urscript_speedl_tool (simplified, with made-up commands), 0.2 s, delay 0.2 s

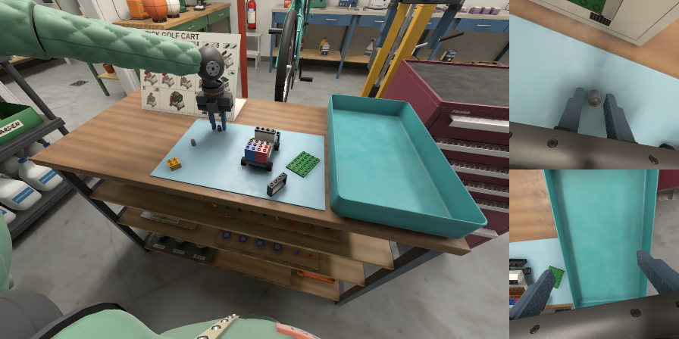R 377 120 555, 0 100 0, 99 0 -11, 110. L -131 391 596, 0 100 0, 99 0 -11, 28. Camera 417, 0 72 69, 100 0 0

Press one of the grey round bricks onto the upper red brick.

right: speedl(in_tool([0.000, 0.000, 0.000, 0.00, 0.00, 0.00]), a=5)
right: rq_move(0)
left: speedl(in_tool([-0.001, 0.004, -0.016, 0.00, 0.00, 0.00]), a=5)
left: rq_move(255)
